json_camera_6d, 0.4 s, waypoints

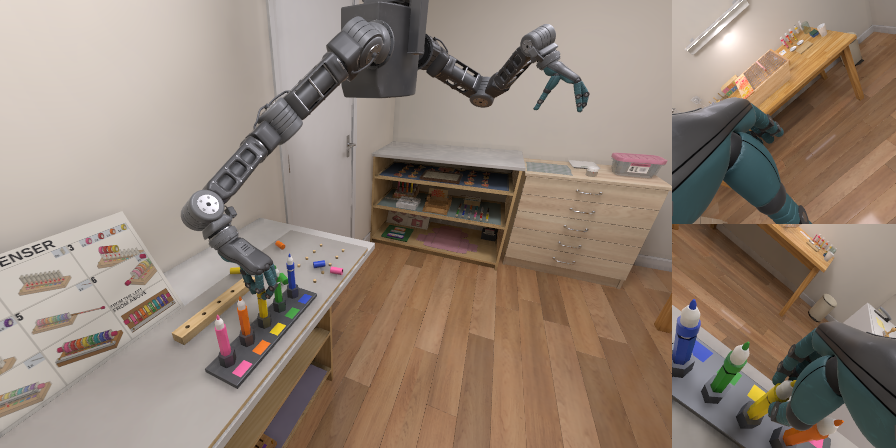R -177 156 707, 2 90 43, 93 13 -33, 18, tips 15 30 124, 24 63 125, 6 63 125, -10 40 66. L 724 -380 986, 1 90 43, -81 -24 53, 96, tips 15 12 123, 21 -106 124, 4 -106 125, -13 -107 122. Base. Camera 570, -1 -90 -43
{"right": {"position": [-0.177, 0.156, 0.707], "rotation": [0.355, -0.409, 0.841, 0.935, 0.132, -0.330], "gripper": 0.018, "thumb": [0.015, 0.030, 0.124], "index": [0.024, 0.063, 0.125], "middle": [0.006, 0.063, 0.125], "ring": [-0.010, 0.040, 0.066]}, "left": {"position": [0.724, -0.380, 0.986], "rotation": [-0.583, 0.358, -0.729, -0.812, -0.243, 0.530], "gripper": 0.096, "thumb": [0.015, 0.012, 0.123], "index": [0.021, -0.106, 0.124], "middle": [0.004, -0.106, 0.125], "ring": [-0.013, -0.107, 0.122]}, "base": [0.000, 0.000, 0.000]}

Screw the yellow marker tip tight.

{"right": {"position": [-0.177, 0.156, 0.707], "rotation": [0.669, -0.336, 0.662, 0.743, 0.280, -0.608], "gripper": 0.002, "thumb": [0.015, 0.033, 0.125], "index": [0.023, 0.061, 0.126], "middle": [0.007, 0.061, 0.125], "ring": [-0.010, 0.040, 0.066]}, "left": {"position": [0.724, -0.380, 0.986], "rotation": [-0.583, 0.358, -0.730, -0.813, -0.243, 0.530], "gripper": 0.096, "thumb": [0.015, 0.012, 0.123], "index": [0.021, -0.106, 0.124], "middle": [0.004, -0.106, 0.125], "ring": [-0.013, -0.107, 0.122]}, "base": [0.000, 0.000, 0.000]}
